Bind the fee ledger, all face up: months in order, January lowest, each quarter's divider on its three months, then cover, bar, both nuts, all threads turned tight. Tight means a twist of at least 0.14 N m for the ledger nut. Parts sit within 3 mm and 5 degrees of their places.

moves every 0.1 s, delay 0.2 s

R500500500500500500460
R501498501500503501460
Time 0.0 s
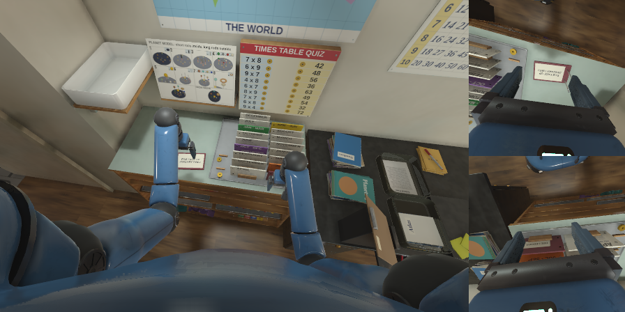C559 R552697329500600500400500508094e556653250 L445680360500600500400500508094e448646284

R503496503501507502460
R507492506502514504460
R510487509503521507460
R513484511503527509470
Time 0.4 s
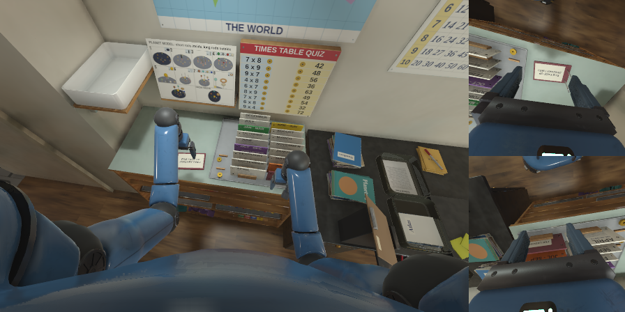C559 R553696330498600501401498516067e556653251 L445680360500600500400500508094e448646284

R516482511503529510500
R517481511502529510500
R518480511502529511500
R519479510502529511500
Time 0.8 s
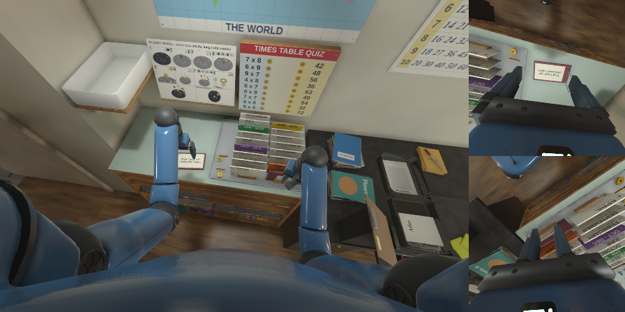C559 R559688334486599509417483554030e558652252 L445680360500600500400500508094e448646284

R520478509502529511500
R521477508501529512500
R523477506501529512500
R523477505501528512500
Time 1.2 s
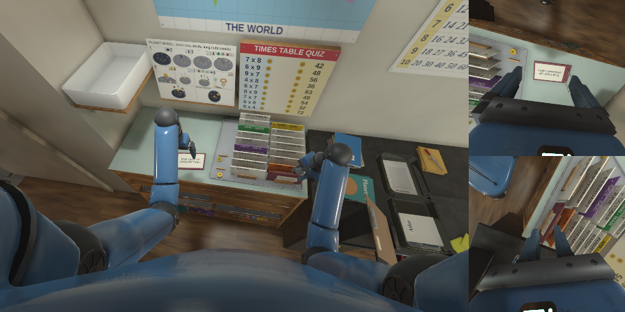C559 R568679339475595521453470583030e561652255 L445680360500600500400500508094e448646284

R523476504501526512500
R519480503501521510500
R513487502500515507500
R507493501500508504500
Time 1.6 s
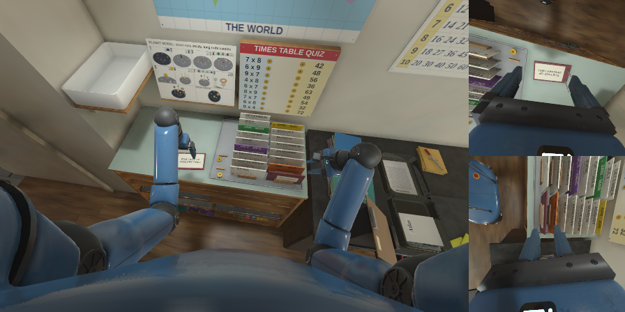C559 R578668341469589534500464593030e565651257 L445680360500600500400500508094e448646284

hold
hold
hold
B502498505
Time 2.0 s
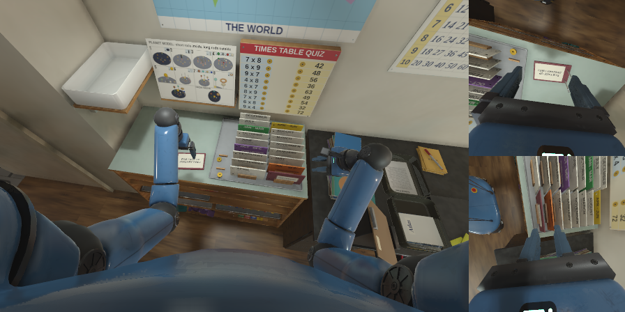C559 R580666341468587537508464593030e566651257 L445680360500600500400500508094e448646284

B507492517
B513485532
B520478546
R503502503 B525473557
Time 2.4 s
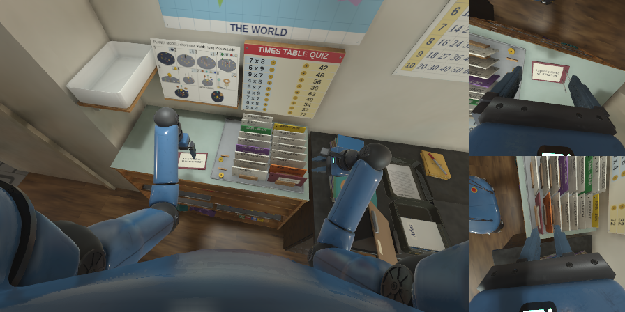C558 R581666342468587537507463593030e566651257 L446679361500600500400500508094e449646286

B529470565
B529469567
B528471566
B525474560
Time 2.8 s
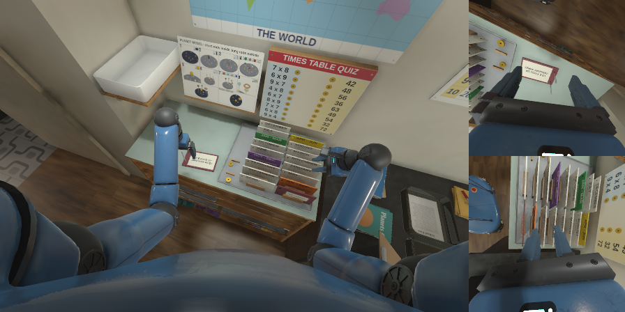C559 R580666341468587537507464593030e565651257 L445680360500600500400500508094e447646284

B522478551
B516483538
B509490523
hold
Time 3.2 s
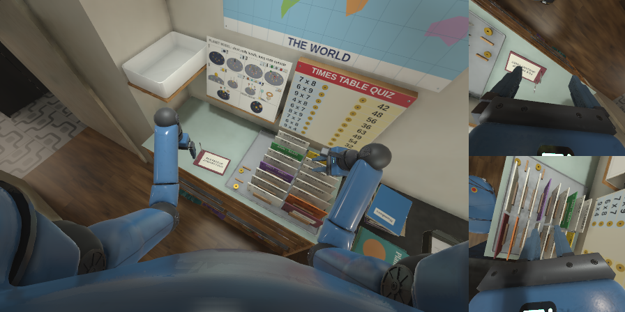C559 R580666341468587536507464593030e565651255 L445680360500600500400500508094e448646284

L499498497
hold
hold
hold
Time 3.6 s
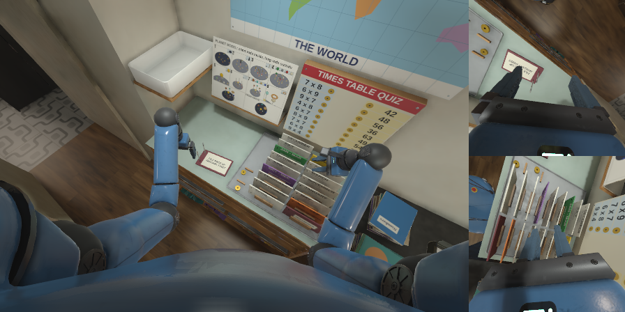C559 R580666341468587537507464593030e565651257 L445680360500600500400500508094e448646284

hold
hold
hold
hold
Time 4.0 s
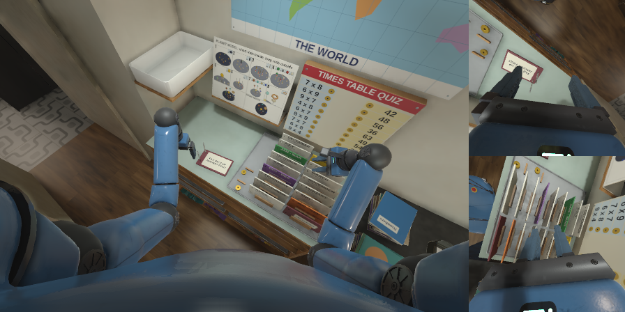C559 R580666341468587537507464593030e566651257 L445680360500600500400500508094e448646284

hold
R499500499 L499500499
R500504500e500505500 L500505500e500505500
R501511501e500512500 L501511501e500512500
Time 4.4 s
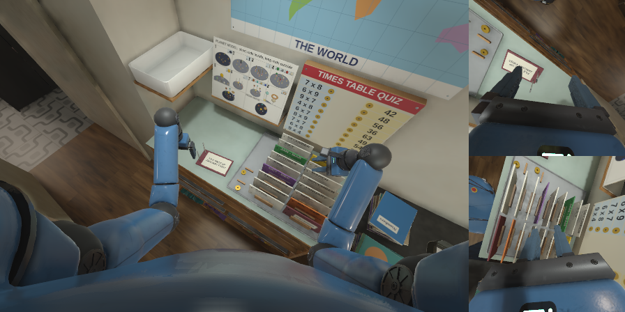C558 R580666342468587537507464593030e566651257 L445679360500600500400500508094e448646285

R501518501e500518500 L501517500e500518500
R500523500e499520499 L500522500e500521499
R499525499e499521498 L499525500e500521499
R499523499e499521498 L499524500e500521499
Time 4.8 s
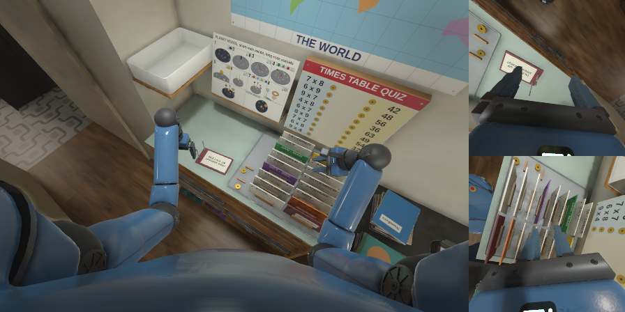C559 R580667341468587537507464593030e565650257 L445680360500600500400500508094e448645284

R500521499e500520500 L500521499e500521499
R500520500e500520500 L500519499e500520500
R500519500e500520500 L500519500e500520500
R500520500e500520500 L500520500e500520500
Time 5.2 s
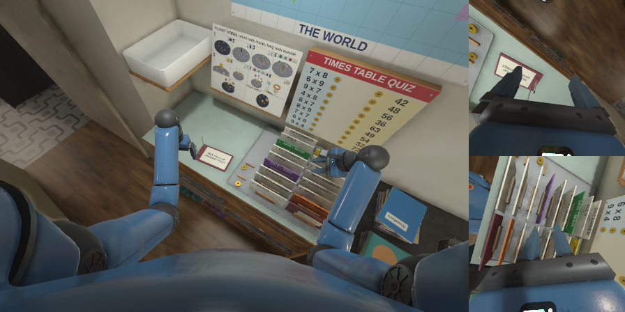C559 R580668341468587537507464593030e565650256 L445681360500600500400500508094e448645284

R500519500e500520500 L500519500e500520500
R500519500e500520500 L500519500e500520500
R500518500e500520500 L500519500e500520500
R500519499e500520500 L500519500e500520500
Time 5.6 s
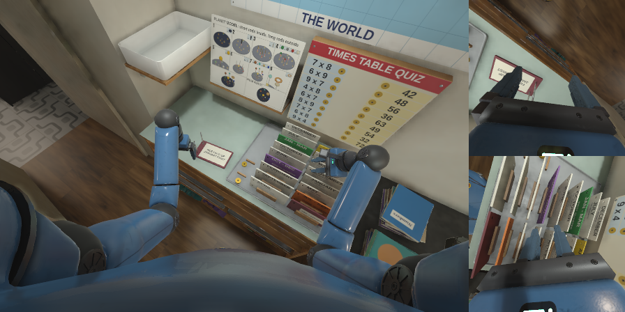C559 R580668341468587537507464593030e565651256 L445681360500600500400500508094e448646284

R500516500e501520501 L500516500e500520501
R500510500e502517503 L500510500e500517502
R500504500
hold
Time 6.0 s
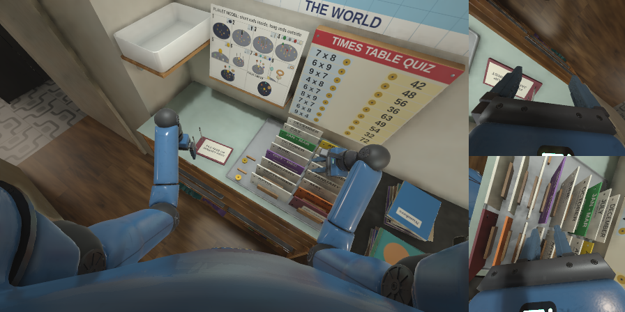C559 R580666341468587537507464593030e566651257 L445680360500600500400500508094e448646284

hold
L500501499
hold
R500500500500500500494 L500502501501500500460
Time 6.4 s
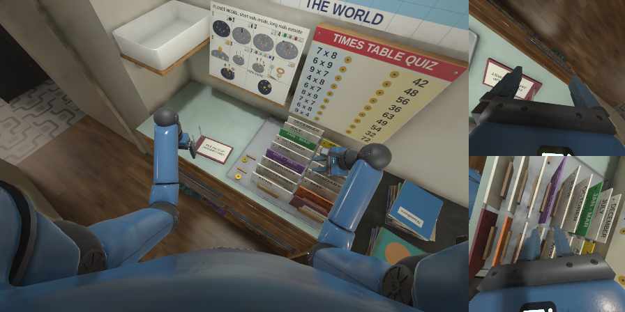C558 R580666341468587537507464593030e566651257 L445679360500600500400500508094e448646285

R500500500500501501500 L500506503504502500460
L501512506509505501460
R500500500499502502500 L501520512517508502500
R500500500498503503500 L500524517523510503460
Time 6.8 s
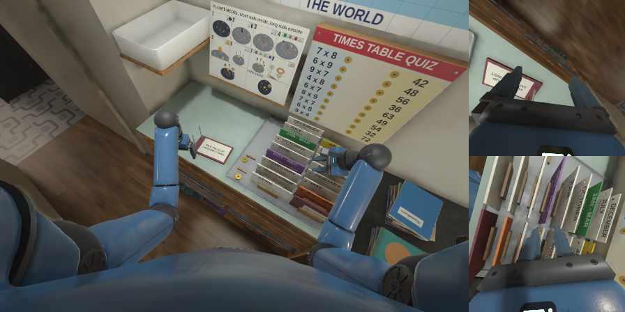C559 R580666341468587537508464593030e566651257 L445682362499600507401499512082e448647281

R500500500498504504500 L499522518526511504463
R500500500498504504500 L499517518527512506500
R500500501498504504500 L498509517528511508500
R500500501498504504500 L497502515528510509500
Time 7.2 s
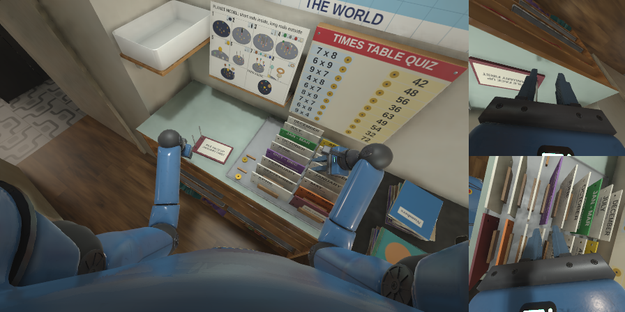C559 R580666342465586536515467593024e566651258 L445692370497591542404485525030e449652266

R501501500498504504500 L497496513527510511500
R500500500498504504500 L497491511527510512500
R500500500498503504500 L498485508527509513500
R500500500498503504500 L499481505527508514500
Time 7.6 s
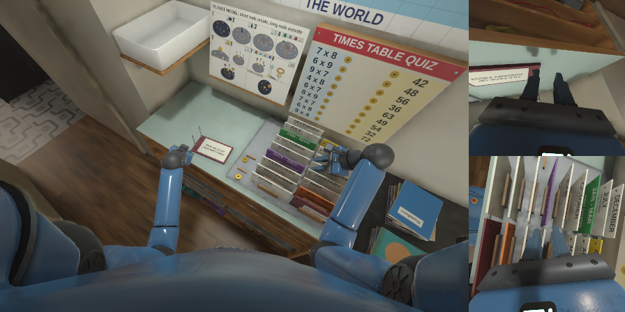C559 R580666342462585536523471593024e567651259 L444691376494565575413460528030e449653251

R500500500498504504500 L503477502527508513500
R500500501498504504500 L505475500527507511500
R500500501498503504500 L505475498525505510500
R501499500499503503500 L505475496523505509500
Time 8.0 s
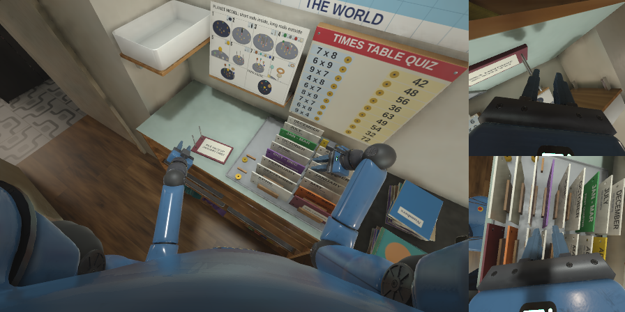C559 R580666342459584535529476592024e568651259 L444682377494534594425437518030e449653243

R501499500499503503500 L507474494523505509500
R500500500498503504500 L506470491526503510500
R500500501498504504500 L508470488528502511500
R500500501498504504500 L511472487527503513500
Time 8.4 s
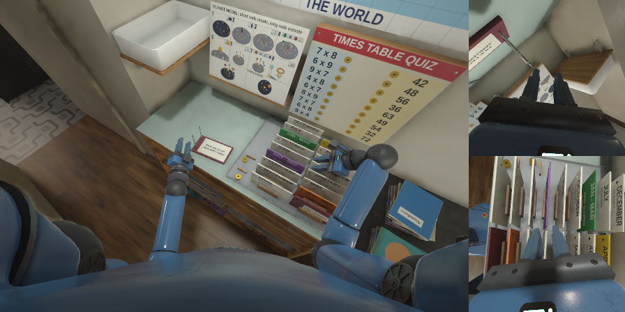C559 R581666342456583535535479592024e568651259 L447671375499498600436423498030e450653239

R500499500498503504500 L517474486525504515500
R500499500497503503500 L522478486524506517500
R501500501497504503500 L528482486524507518500
R501500501498504504500 L532487485523509518500
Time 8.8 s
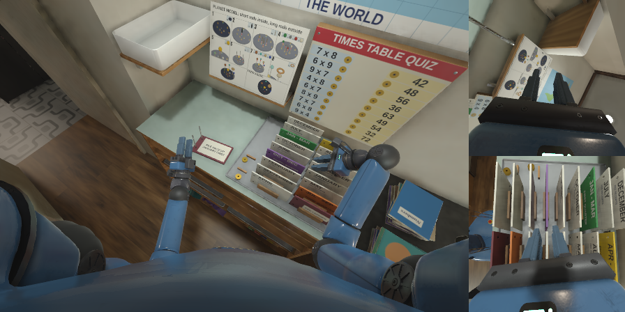C559 R581666342453581535541485590024e569650260 L453659369509460591452418469030e450653240

R500499500498504504500 L535491484522511518500
R500499500498503504500 L537494484522512517500
R501499500498503504500 L538498485521514516500
R501499500498504504500 L538503486520517516500
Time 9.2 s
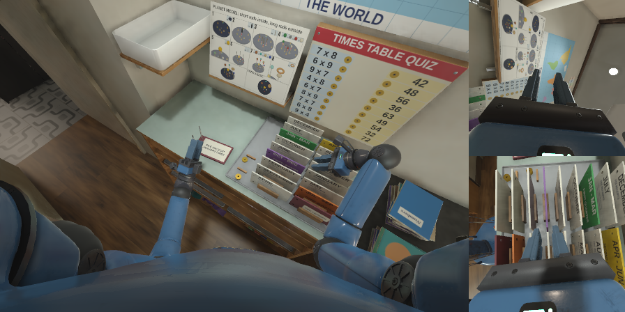C559 R581666343450580535547491588024e570650260 L467654362535438570469422446030e449653248

R500500501497504504500 L536506486519519516500
R500501501497503504500 L533508487517521515500
R501505500498502503500 L528509488515522514500
R501513500499502502500 L522508490513523513500
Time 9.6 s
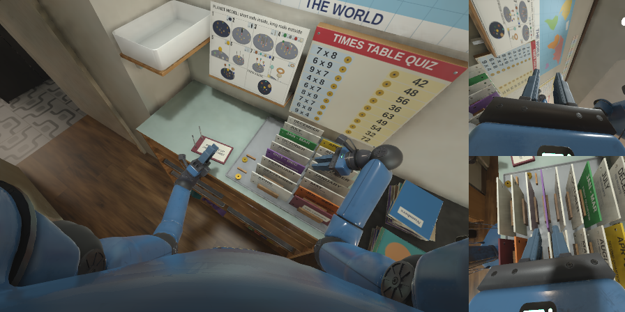C559 R581666343447578534552497586024e570650261 L484656355564433538470433432030e449652264

R500516500 L516506492510520511500
R500514499 L510504495506514508500
R500509499 L505502498503508504500
R500504499 L501500499501503502500
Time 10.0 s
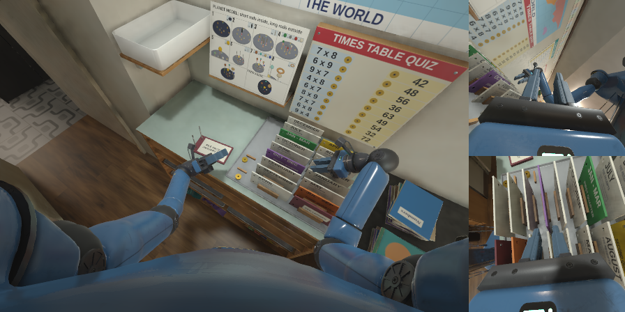C559 R581671343446577534554500584024e570650260 L493660351581442504460439432030e448647282

hold
L500500500
hold
hold
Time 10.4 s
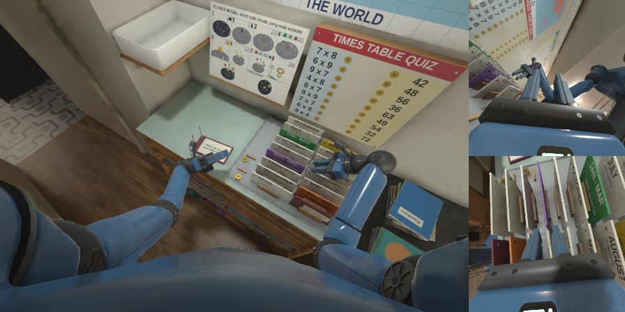C558 R581673343446577534554500584024e570650259 L493660351583444500459439433030e448645287

hold
R500508500
R500517500
R500523499
R500524499
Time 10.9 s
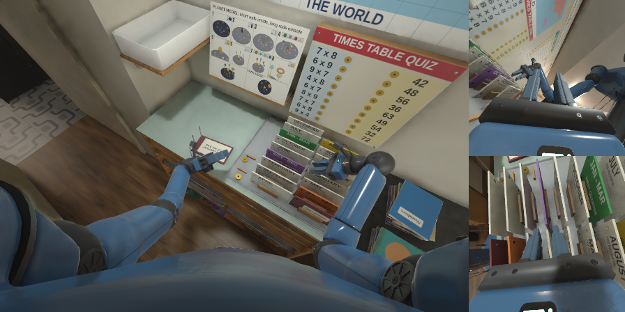C559 R581677343446577534554500584024e569651259 L493660351583444500459439433030e448645287

R500519500
R500511500
R500505500
hold
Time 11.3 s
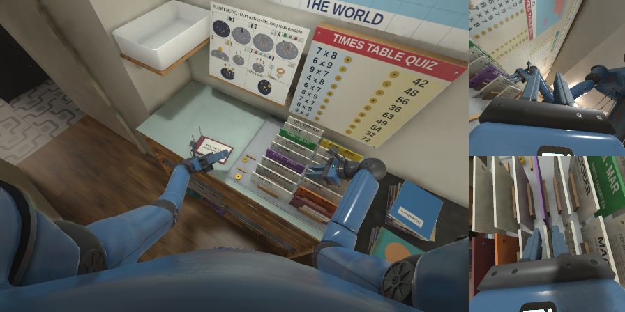C559 R581685343446577534554500584024e568651257 L493660351583444500459439433030e448645287

hold
R500499500500500500476
hold
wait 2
R500500499
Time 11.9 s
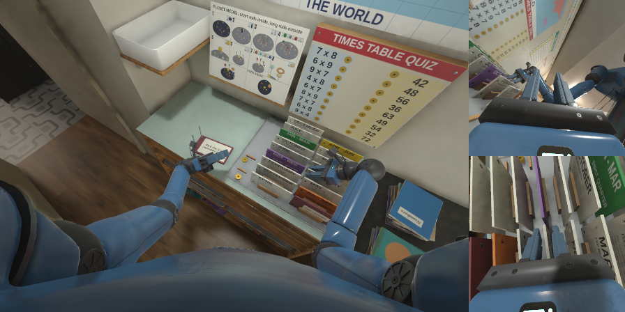C559 R581685343446577534554500584024e568651257 L493660351583444500459439433030e448645287

hold
hold
hold
R500495500 L501499500500500500503
R500489499501500500500
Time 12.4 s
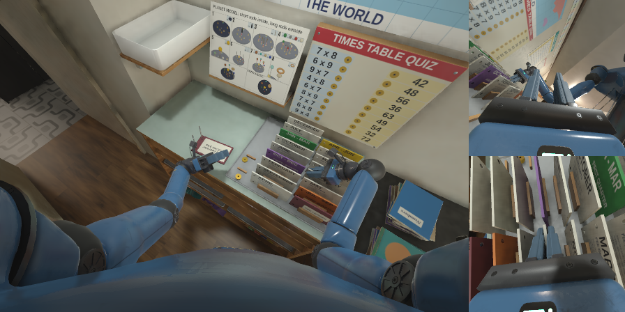C559 R581685343446577534554500584009e568651257 L493660351583444500459439433030e448645287

R499481499502500499500 L502499500
R498476498503500498500 L502498500
R498473497504500497500 L502497499
R498472497505500497500 L503497499
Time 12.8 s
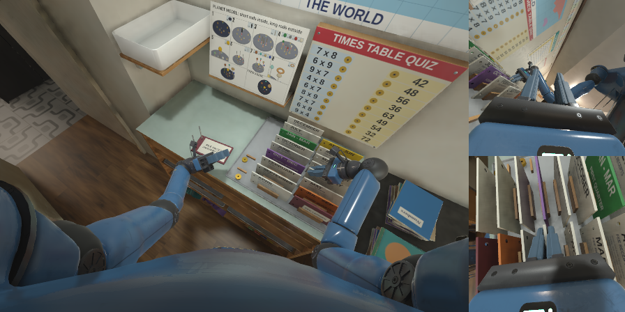C559 R581679342447577536554497584009e568651257 L494660351583444500459439433033e448645286

R498466496506500497500 L503498500
R496460496507500496500 L503498500
R489460498505500498500 L503498500
R479463502501500503500 L503498500
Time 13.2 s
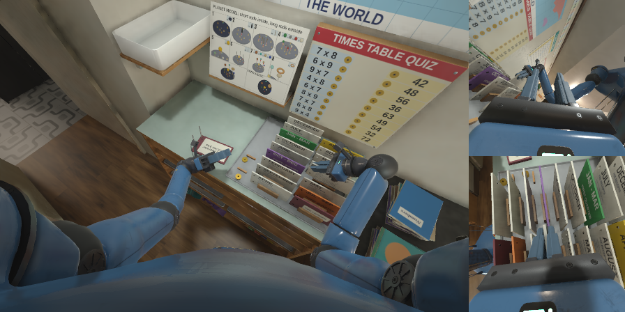C559 R580668341450576542554489584009e567651255 L495659351583444500459439433033e448646285

R464472509495501509500 L503497500
R451480515491501514500 L503497500
R444484518488501518500 L503498500
R441485519487501519500 L503498500
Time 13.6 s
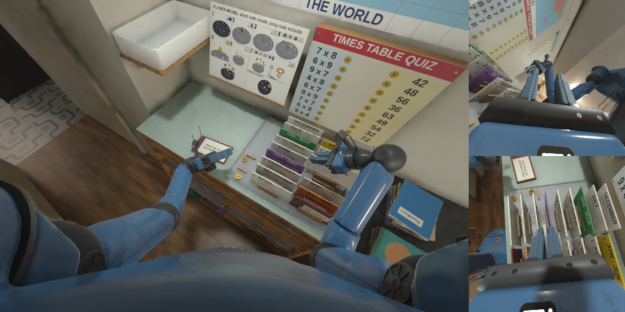C558 R568651343446573542556493583009e567651261 L497658351583444499459439433033e449646284

R440486519487502519500 L503498500
R440486519487502519500 L502498500
R440485519487502520500 L502498499
R441484519487502519500 L503497499
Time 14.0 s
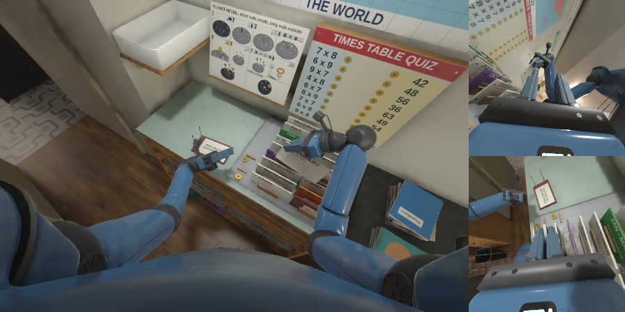C559 R545645350430564531555521581009e565649267 L498657351583444500459439433033e449647283

R445485519488502518500 L506496500
R451488517489502516500 L509494500
R465494512493501511500 L516489500
R478498507497501506500 L521485499
